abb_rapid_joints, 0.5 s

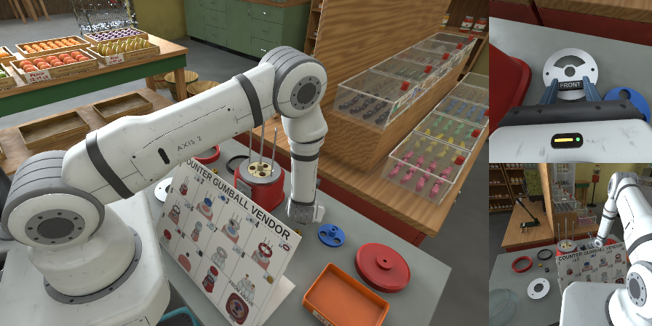R joints 0 67 104 -49 -37 10, 652 100 28, 52 45 -73, 65 -76 -1, 47. Torso joints 599. Base. Camera 191 -361 722, 34 70 -63, 91 -42 2
MoveAbsJ [0.1,67.0,104.3,-48.6,-37.2,10.1], vmax, fine, tool0;
g_MoveTo 47.2;
Set_torso [599.1];
Set_base [0.0,0.0,0.0];

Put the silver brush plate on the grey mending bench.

MoveAbsJ [0.1,68.3,103.3,-48.3,-37.0,9.9], vmax, fine, tool0;
g_MoveTo 37.3;
Set_base [0.1,0.0,0.0];
